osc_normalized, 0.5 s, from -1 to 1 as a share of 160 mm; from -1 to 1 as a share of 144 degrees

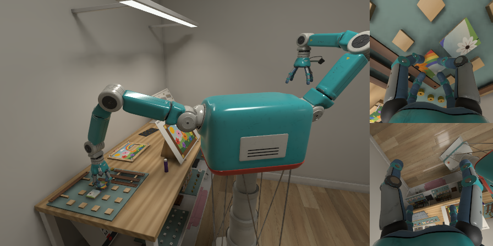R 279 -396 465, 0 0 -100, 0 100 0, 126, tips 0 -73 123, 72 0 123, 0 72 123, -72 0 123. L 100 719 32, -1 0 -100, -92 38 1, 37, tips 0 24 121, 27 0 123, 0 -26 122, -26 0 122. Base. Camera -773 359 654, 93 -8 -35, -10 -99 -4

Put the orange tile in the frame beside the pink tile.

[0.000, 0.000, 0.000, 0.000, 0.000, 0.000, -1.00, 0.000, 0.000, 0.000, 0.000, 0.000, 0.000, 0.000, 0.000, 0.000, 0.000, 0.000, 0.000, 0.007, 0.006, 0.148, 0.000, 0.000, 0.000, 0.71, 0.000, 0.000, 0.000, 0.000, 0.000, 0.000, 0.000, 0.000, 0.000, 0.000, 0.000, 0.000, 0.000, 0.000, 0.000]
